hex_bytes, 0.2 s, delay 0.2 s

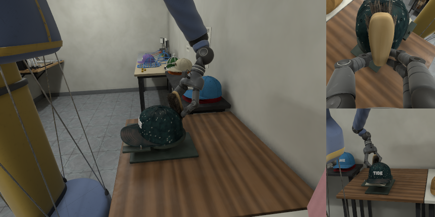R 60 331 680, -45 81 -38, -65 0 76, 31, tips 0 -28 176, 15 26 177, -15 26 177. Base. Camera 469, -1 42 91, 100 3 0

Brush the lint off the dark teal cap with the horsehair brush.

8789478119DC83357CE3E800800800800800800800800800800800800
